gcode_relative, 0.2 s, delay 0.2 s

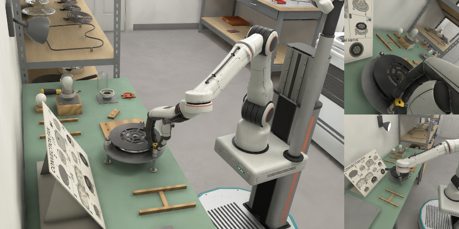R 581 51 129, 6 -10 -99, 21 -97 11, 14, tips 20 49 176, 34 84 177, 9 85 177, -15 61 79, -31 60 72. Base. Camera 1146 1112 919, -44 -76 -48, -88 47 8

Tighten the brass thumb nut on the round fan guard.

G91 G1 X0.4 Y0.2 Z-0.1 A0.1 B-0.3 C-2.1 S0.3
